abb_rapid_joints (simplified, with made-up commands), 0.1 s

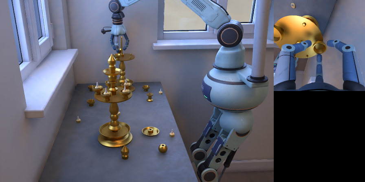R joints 25 40 71 -2 62 77, 547 -273 240, -2 -7 -100, -19 -98 7, 50, tips 0 -33 146, 28 17 147, -28 16 147. Torso joints 308. Base. Camera 525 1345 648, -5 -92 -39, -100 5 -1
MoveAbsJ [24.9,40.4,71.3,-2.1,62.5,77.4], v10, fine, tool0;
g_MoveTo 49.5;
Set_thumb [0.0,-33.0,146.2];
Set_index [28.3,16.5,146.7];
Set_middle [-28.2,16.2,146.5];
Set_torso [307.8];
Set_base [0.0,0.0,0.0];

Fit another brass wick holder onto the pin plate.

MoveAbsJ [24.8,40.3,71.3,-2.1,62.6,77.4], v10, fine, tool0;
g_MoveTo 49.9;
Set_thumb [0.0,-32.3,146.1];
Set_index [28.4,16.5,146.7];
Set_middle [-28.5,16.2,146.5];
